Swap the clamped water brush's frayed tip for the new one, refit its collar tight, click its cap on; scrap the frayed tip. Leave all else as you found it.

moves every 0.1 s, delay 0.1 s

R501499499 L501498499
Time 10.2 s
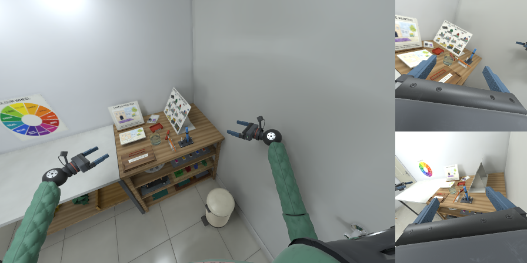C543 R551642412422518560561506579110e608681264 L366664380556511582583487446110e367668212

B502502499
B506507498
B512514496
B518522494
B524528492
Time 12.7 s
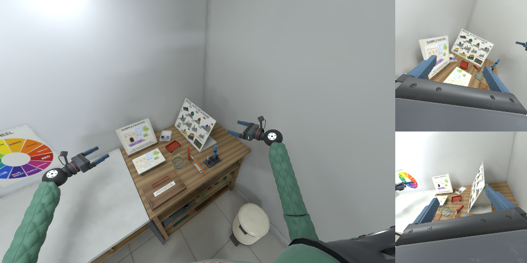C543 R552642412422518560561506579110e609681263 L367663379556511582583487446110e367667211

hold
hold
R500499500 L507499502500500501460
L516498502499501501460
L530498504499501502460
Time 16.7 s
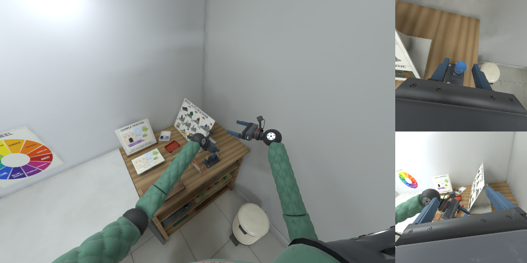C543 R550642411422518559561506579110e606681263 L532699418557573537554500416054e436670289

hold
hold
hold
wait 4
L498497498
hold
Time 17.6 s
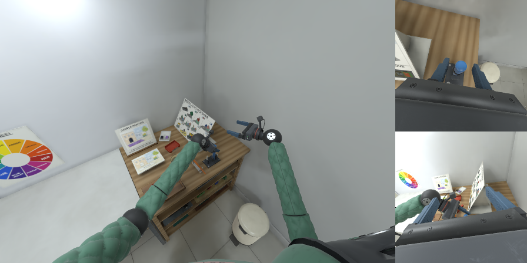C543 R550642411422518559561506579110e607681263 L532699418557573537554500416054e436670289

hold
hold
L498498499
L497498500500500500460
L497498500500500500460
L499498500500500500460
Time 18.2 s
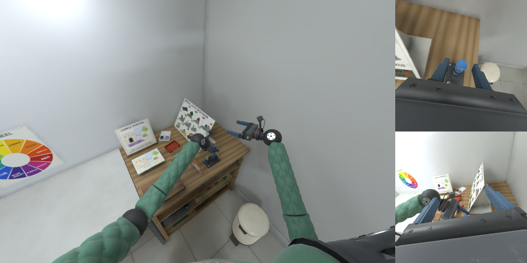C543 R550642411422518559561506579110e607681263 L531699418557573537554500416054e436670289

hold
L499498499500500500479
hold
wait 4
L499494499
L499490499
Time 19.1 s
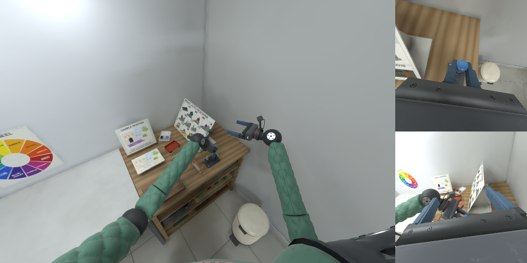C543 R550642411422518559561506579110e606681263 L531699419557573537554500416021e436670289

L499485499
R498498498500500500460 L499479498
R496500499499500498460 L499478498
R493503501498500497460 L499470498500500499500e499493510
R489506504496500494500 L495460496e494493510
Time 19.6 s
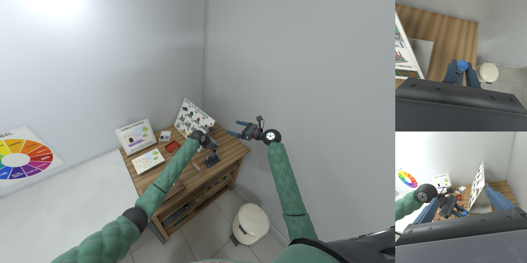C543 R549643412422520559561506579110e607681263 L531691419557573537554500416022e435669290

R484510506494500492500 L488454492501500499500e489495507
R480513507491500489500 L477454486501500498500e482499499
R479516506490500487460 L469460479501500497500e475503492
R480516505490500486462 L462468474501500497500e470506485
R482516504490500487500 L459475472502500498500e469507482
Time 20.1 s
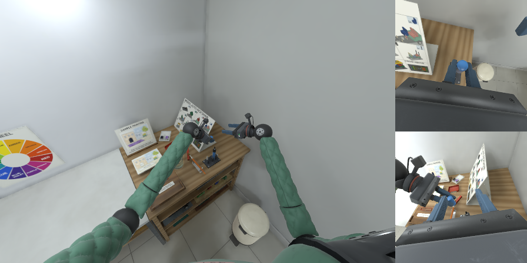C543 R541650415427540555562505578055e609678271 L522671412559571538555500416021e426669289

R485516505490500487500 L456481470502500498500e467507477
R487518504489500487500 L456486469502500497500e466507474
R489517503489500486500 L456488470501501497500
R490517502490500486500 L455491470501501497500
R492517502490500487500 L455493470501500497500
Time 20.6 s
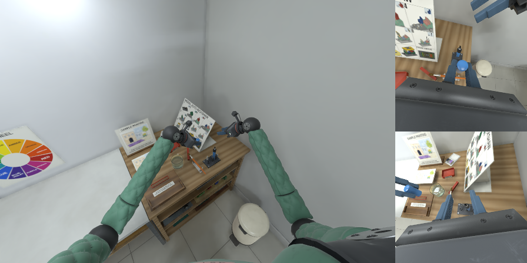C543 R534659418440566545563505577040e611674284 L500662397562567540555500416021e409673275

R492518501490500487500 L454495469502500497500e465502466
R493518500489500486500e484495526 L454496469502500498500e464500467
R494518499489500486500e474500524 L454497469501500498500e465498466
R493519499489500487500e476499524 L458498472501500498500e469498469
R495519500490500487500 L464498476
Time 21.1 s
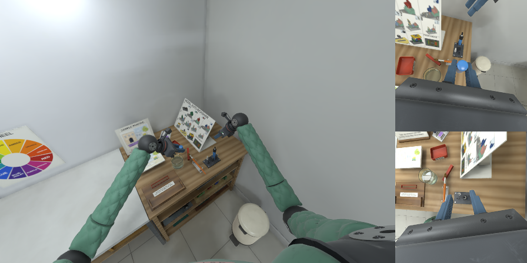C543 R531670418458585532564504576040e607672295 L477661382565563542555500416021e392675256

R497520500490500486500 L474499482501500499500
R499521499490500486500 L483499487
R499523498490500486500 L492499493
R499524498490500487500
R499526498489500487500
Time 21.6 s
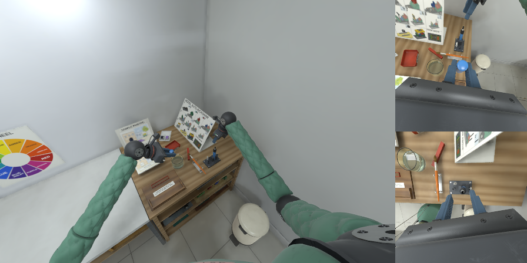C543 R530682419480597516565501576040e602668305 L468661375565562543555500416021e383674245

R500527498490500487500
R501530497491500488500e489493518
R501532497493500491500e491495513
R501531497496500495500
R500526498499500498500
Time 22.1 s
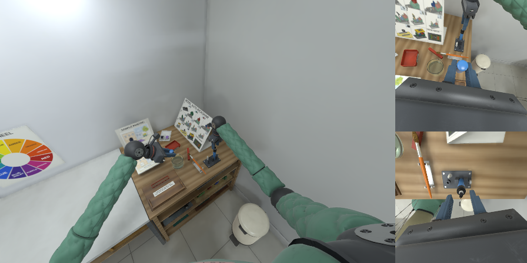C543 R531698418500600500565500576040e598666312 L468661375565562543555500416021e383674244

R500520498
R500513499
R500506500
hold
hold
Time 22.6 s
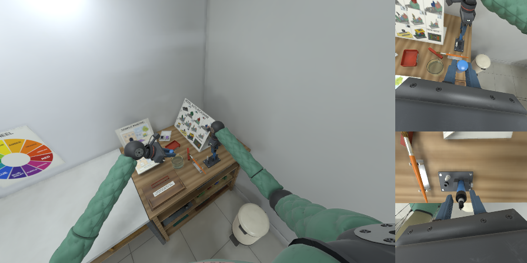C543 R531706418500600500565500576040e596667311 L468661375565562543555500416021e383674244

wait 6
R500497498 L500499499
hold
hold
hold
R500499498
R500500498500500500475
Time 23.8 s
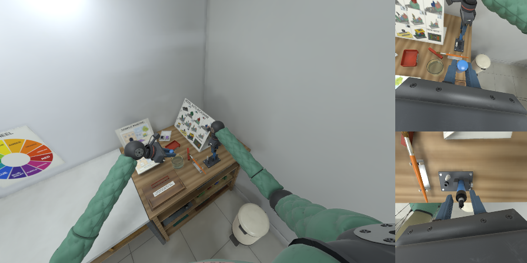C543 R531705418500600500565500576040e597667311 L468661375565562543555500416021e383674244

hold
hold
hold
R499499498500497500500
R499499498500484500500
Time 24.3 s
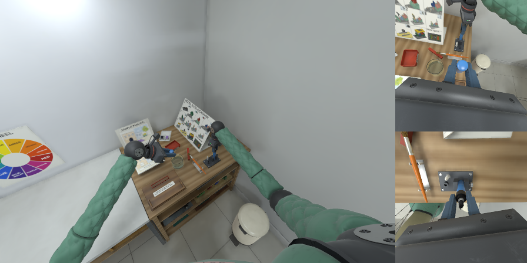C543 R531706417500600500565500576024e597667310 L468661375565562543555500416021e383674244

R499498498500467500500e515485515
R499498498500453500500
R499498498499446500500
R499498498499445500500e521476521 L500499499
R499498498500444500500
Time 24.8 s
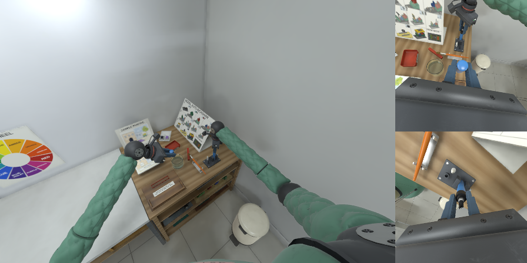C543 R530706417500600500503500600024e605661315 L468661375565562543555500416021e383674244

R499498498500444500500
R499498498500445500500
R499498498500443500500e513476520
R499498498500444500500
R499498498500444500500
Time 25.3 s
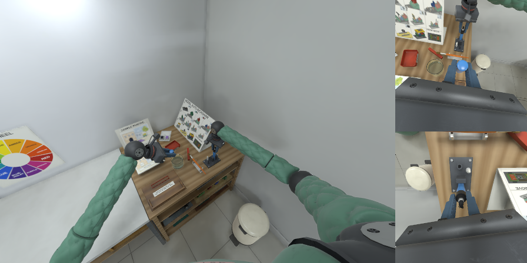C543 R530706417500600500418500557024e616649324 L468661375565562543555500416021e383674244

R499498498500444499500
R499498498500444500500
R499498498500445500500
R499498498500444500500e504480517
R499498498500443500500
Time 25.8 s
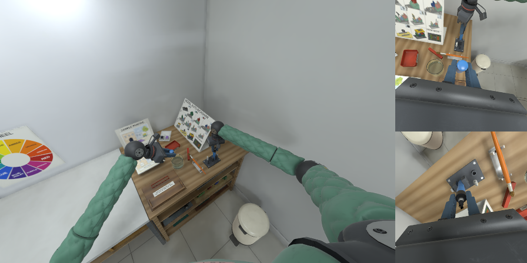C543 R530706417500600500407500463024e622639330 L468661375565562543555500416021e383674244

R499498498500445500500
R499498498500444500500
R499498498500445500500
R499498498500444500500
R499498498500444500500
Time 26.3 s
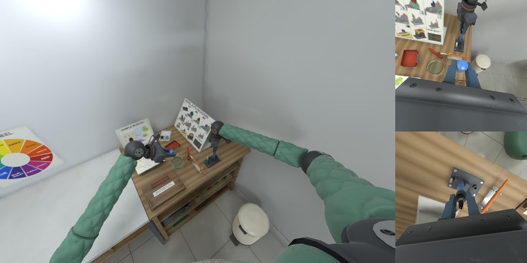C543 R530705417499600500480500402024e626629336 L468661375565562543555500416021e383674244

R499498498500445500500e497484514
R499498498500444499500
R499498498500444499500
R499498498500444500500
R499498498500444500500
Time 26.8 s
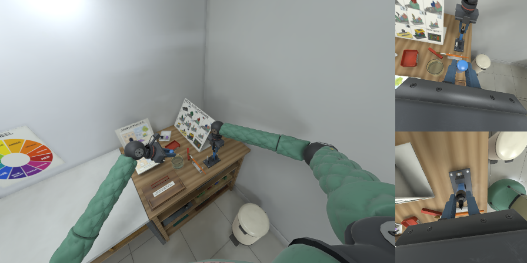C543 R530705417500600500571500429024e628621340 L468661375565562543555500416021e383674244

R499498498500444500500
R499498498500444500500
R499498498500445500500
R499498498500444500500e494488511
R499498498500445500500
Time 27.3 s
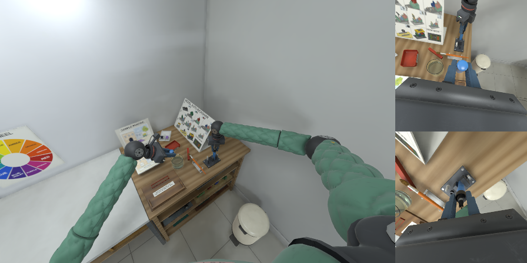C543 R530705417500600500598500520024e628615344 L468661375565562543555500416021e383674244

R499498498500447500500
R499498498500465500500
R499498498500483500510
R499498498500495500509
hold
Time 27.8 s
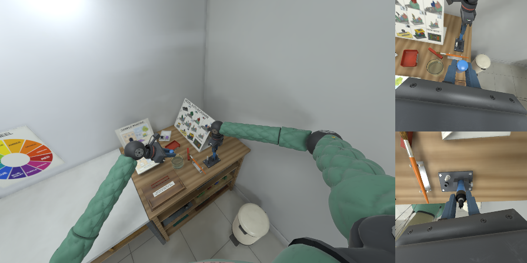C543 R531705417500600500567500574024e628610346 L468661374565562543555500416021e383674244

hold
hold
hold
hold
hold
hold
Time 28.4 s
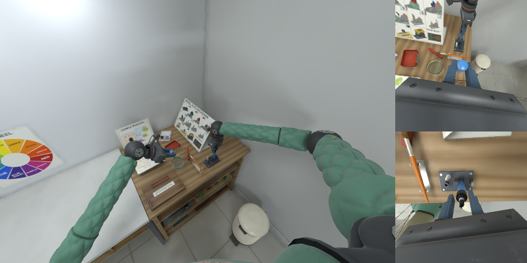C543 R530705417500600500567500574033e628610347 L468661375565562543555500416021e383674244

hold
hold
R500498499500517500500
R500498499500535500500
R499499499500547500500
R499498499500552499500e493512498
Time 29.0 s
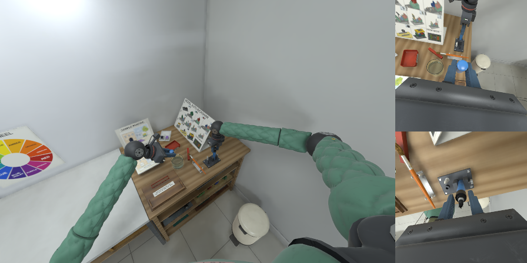C543 R531705417500600500587501549033e628612345 L468661375565562543555500416021e383674244

R499499499500555499500
R499498499500557500500
R499499498500557500500
R500498499500557500500
R499498499500555499500e492513497
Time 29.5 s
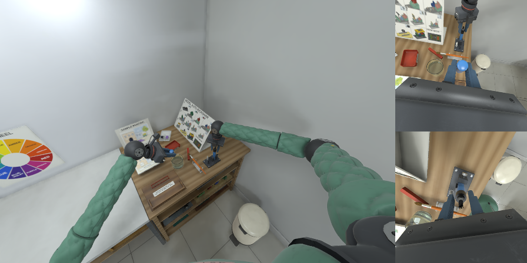C543 R531705417500600499589500455033e628618342 L468661375565562543555500416021e383674244

R499498499500557499500
R499499499501557499500
R499499499501556500500
R499498498500556500500
R499498499500556500500
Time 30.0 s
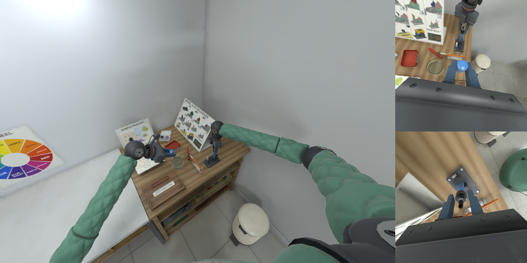C543 R530705417500600500511500401033e627625338 L468661375565562543555500416021e383674244

R500498499500557500500e489516495
R499499498500557500500
R499498499500557500500
R499499498500557499500
R500498499500556499500
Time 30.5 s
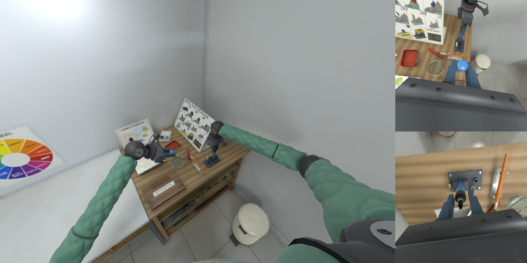C543 R530705417499600500422499437033e624633333 L468661375565562543555500416021e383674244

R499499499500557500500e486518493
R499499499501557500500
R500498499501556500500
R499499498500556500500
R500499499500557500500
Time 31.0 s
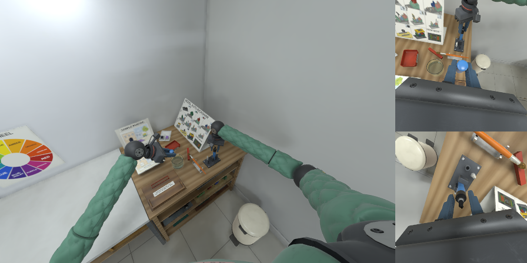C543 R531705417500600500405500532033e620643327 L468661375565562543555500416021e383674244

R499498499500556499500
R499498499500556499500e478520491
R499499498500557500500
R500498499501557500500
R499499498500556500500e472522489
